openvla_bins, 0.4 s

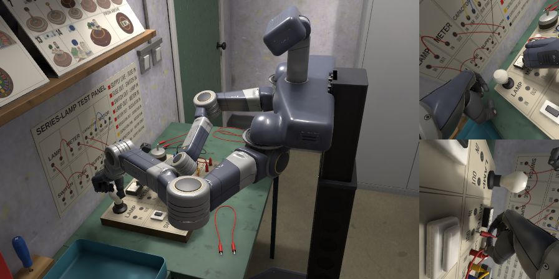R -232 156 1380, -20 17 96, -95 19 -24, 0, tips 15 36 106, 19 55 108, 7 45 63, -11 43 56, -22 42 51. L -302 178 1159, 5 87 49, 73 30 -61, 10, tips 18 -29 106, 18 -65 108, 6 -43 74, -10 -41 66, -22 -39 59. Base. Camera 874, -5 -87 -50

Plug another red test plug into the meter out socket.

125 134 127 128 128 128 0 128 129 127 128 127 128 128 128 128 128 128 128 128 128 128 128 128 128 128 128 128 26 128 128 128 128 128 128 128 128 128 128 128 128 128 128 128 128 128 128
